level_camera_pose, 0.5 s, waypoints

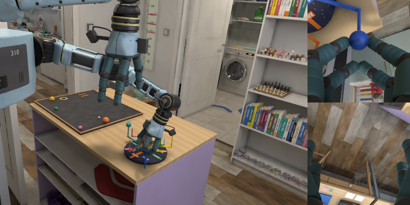R -58 182 554, 0 100 0, 29 0 96, 112, tips 19 -66 131, 19 66 131, -19 66 131, -19 -66 131. L 2 521 847, -39 91 -11, 29 0 -96, 21, tips 19 18 131, 19 -19 132, -19 -7 128, -19 7 128. Base. Camera 1400, 3 35 94, 100 -9 0
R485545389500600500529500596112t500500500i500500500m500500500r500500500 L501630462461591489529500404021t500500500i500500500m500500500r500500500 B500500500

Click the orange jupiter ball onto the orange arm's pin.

R485546388 L501630462461591489529501404032t500505501i500494499m500485503r500516503
